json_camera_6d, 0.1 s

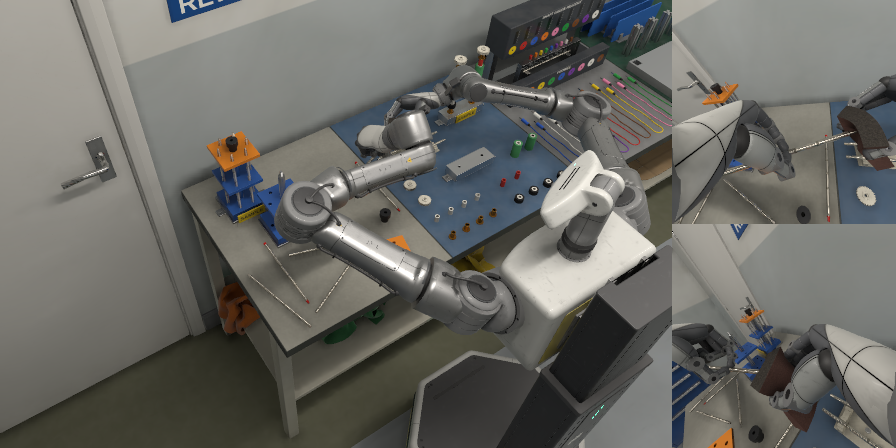R 170 -251 1702, -42 90 -7, -87 -39 29, 35, tips 13 20 135, 25 72 136, 7 71 136, -11 78 132. L 107 -184 1624, 12 41 90, 89 36 -28, 0, tips 18 -42 123, 20 -58 124, 7 -48 68, -11 -46 60. Base. Camera 1362, 1 -63 -78
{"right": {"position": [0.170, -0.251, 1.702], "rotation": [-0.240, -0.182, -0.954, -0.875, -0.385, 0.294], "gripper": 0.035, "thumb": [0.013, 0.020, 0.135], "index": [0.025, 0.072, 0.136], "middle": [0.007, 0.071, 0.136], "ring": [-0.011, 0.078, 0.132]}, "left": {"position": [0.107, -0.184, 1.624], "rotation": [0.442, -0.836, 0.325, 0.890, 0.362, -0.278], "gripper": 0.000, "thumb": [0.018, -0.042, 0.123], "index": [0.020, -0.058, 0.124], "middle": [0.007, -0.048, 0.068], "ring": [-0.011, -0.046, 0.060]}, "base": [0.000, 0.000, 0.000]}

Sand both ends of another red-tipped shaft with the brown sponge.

{"right": {"position": [0.159, -0.255, 1.705], "rotation": [-0.244, -0.184, -0.952, -0.871, -0.391, 0.299], "gripper": 0.021, "thumb": [0.015, 0.028, 0.135], "index": [0.025, 0.069, 0.135], "middle": [0.007, 0.068, 0.135], "ring": [-0.012, 0.076, 0.131]}, "left": {"position": [0.106, -0.184, 1.624], "rotation": [0.441, -0.837, 0.325, 0.890, 0.362, -0.278], "gripper": 0.000, "thumb": [0.020, -0.070, 0.107], "index": [0.025, -0.032, 0.105], "middle": [0.007, -0.049, 0.068], "ring": [-0.011, -0.046, 0.061]}, "base": [0.000, 0.000, 0.001]}
